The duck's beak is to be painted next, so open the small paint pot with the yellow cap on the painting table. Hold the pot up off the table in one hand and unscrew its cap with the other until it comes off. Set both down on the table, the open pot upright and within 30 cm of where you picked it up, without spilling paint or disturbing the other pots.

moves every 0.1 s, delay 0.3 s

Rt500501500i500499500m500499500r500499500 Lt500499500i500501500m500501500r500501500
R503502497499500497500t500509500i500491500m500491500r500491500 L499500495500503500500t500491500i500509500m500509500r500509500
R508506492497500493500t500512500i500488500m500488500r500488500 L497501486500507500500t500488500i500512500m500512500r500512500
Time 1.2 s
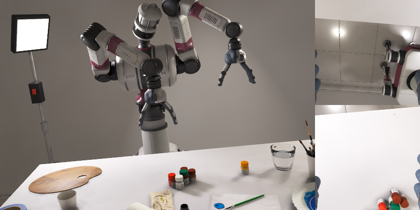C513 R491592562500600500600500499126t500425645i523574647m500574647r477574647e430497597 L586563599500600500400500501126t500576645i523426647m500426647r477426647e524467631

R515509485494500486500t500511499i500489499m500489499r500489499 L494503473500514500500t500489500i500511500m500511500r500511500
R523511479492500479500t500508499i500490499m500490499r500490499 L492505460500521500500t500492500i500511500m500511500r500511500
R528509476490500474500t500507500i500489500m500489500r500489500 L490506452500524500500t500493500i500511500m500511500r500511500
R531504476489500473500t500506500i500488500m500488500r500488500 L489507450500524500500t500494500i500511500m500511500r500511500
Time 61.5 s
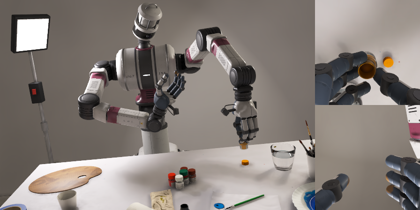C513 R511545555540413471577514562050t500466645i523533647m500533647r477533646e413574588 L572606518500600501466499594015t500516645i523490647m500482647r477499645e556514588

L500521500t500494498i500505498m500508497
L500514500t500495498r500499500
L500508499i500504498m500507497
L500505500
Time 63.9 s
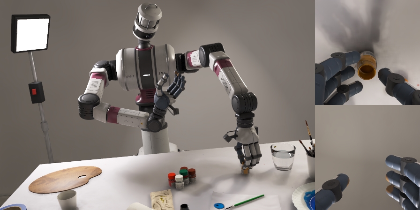C513 R511545555539413471577514562050t500466645i523533647m500533647r477533646e413574588 L572628518500600500466500594038t500527645i523476647m500471647r477480646e557529584

hold
hold
hold
hold
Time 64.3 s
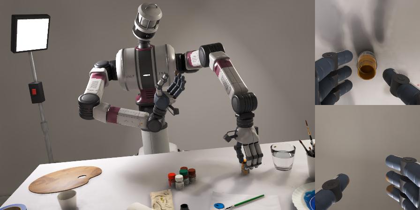C513 R511545555539413471577514562050t500466645i523533647m500533647r477533646e413574588 L572628518500600500466500594042t500530645i523472647m500471647r477472647e557529584

hold
L500496500
L499490501
R500500500 L499480502
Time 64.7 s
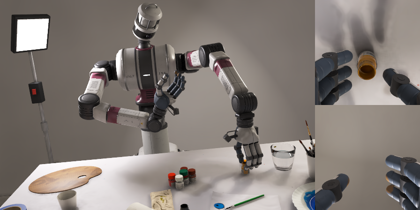C513 R511545555539413471577514562050t500466645i523533647m500533647r477533646e413574588 L572628518500600500466500594042t500530645i523471647m500471647r477471647e557529584

L499471503e494476505
L497464506e493469507
L495458509
L493456513
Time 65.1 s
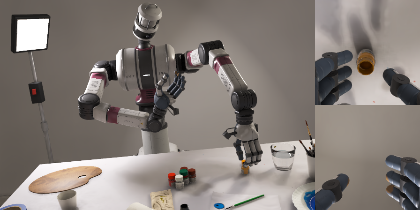C513 R511545554539413471577514562050t500466645i523533647m500533647r477533646e413574589 L572622518500600500466500594042t500530645i523471647m500471647r477471647e555522585

L492456516
L492466516
L494478512
L497489506
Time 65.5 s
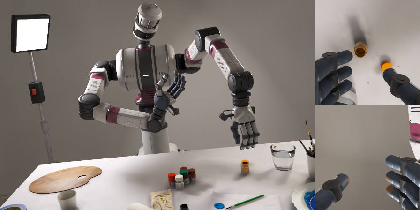C513 R511545554539413471577514562050t500466645i523533647m500533647r477533646e413574588 L570607521500600500466500594042t500530645i523471647m500471647r477471647e553509589

hold
hold
hold
hold
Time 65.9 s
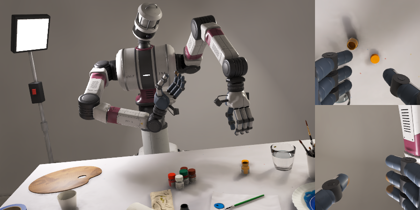C513 R511545554539413471577514562050t500466645i523533647m500533647r477533646e413574588 L567596527500600500466500594042t500530645i523471647m500471647r477471647e551499595

hold
hold
hold
hold
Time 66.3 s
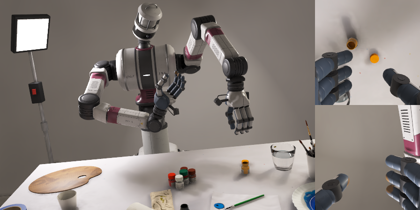C513 R511545554539413471577514562050t500466645i523533647m500533647r477533646e413574588 L567596527500600500466500594042t500530645i523471647m500471647r477471647e551499594

hold
hold
hold
hold
